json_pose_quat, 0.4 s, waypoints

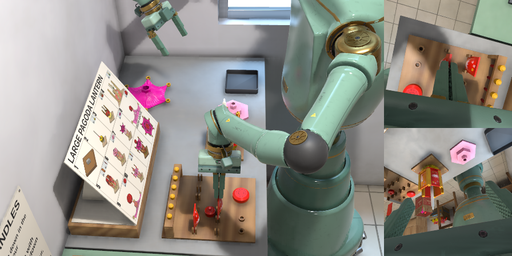R 482 -170 296, -45 28 -85, -55 -84 2, 110. L 396 348 150, 8 36 -93, 99 -14 2, 2. Base. Camera 474 1182 1220, -2 -72 -70, -100 7 -5
{"right": {"position": [0.482, -0.170, 0.296], "rotation": [0.070, -0.921, 0.276, 0.265], "gripper": 0.110}, "left": {"position": [0.396, 0.348, 0.150], "rotation": [0.114, -0.741, -0.644, -0.150], "gripper": 0.002}, "base": [0.000, 0.000, 0.000]}

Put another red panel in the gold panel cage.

{"right": {"position": [0.482, -0.171, 0.296]}, "left": {"position": [0.336, 0.215, 0.197], "rotation": [0.143, -0.603, -0.776, -0.119], "gripper": 0.000}}
